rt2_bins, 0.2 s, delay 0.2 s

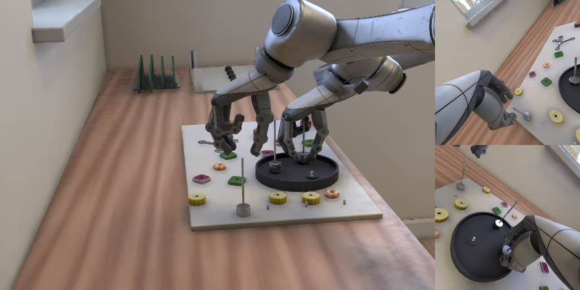R 564 -79 44, 0 0 -100, 99 -16 0, 16, tips 16 33 134, 26 64 135, 7 66 135, -11 46 60. L 715 126 141, -1 0 -100, -87 50 1, 32, tips 15 -27 134, 26 -75 136, 7 -74 135, -11 -44 71. Base. Camera 824 1086 473, -7 -94 -32, -100 8 -3

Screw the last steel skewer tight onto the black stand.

0 128 128 128 128 128 127 212 129 122 129 128 131 128 128 131 129 128 128 128 128 128 128 128 128 128 177 128 128 128 128 128 128 128 128 128 128 128 128 128 128 128
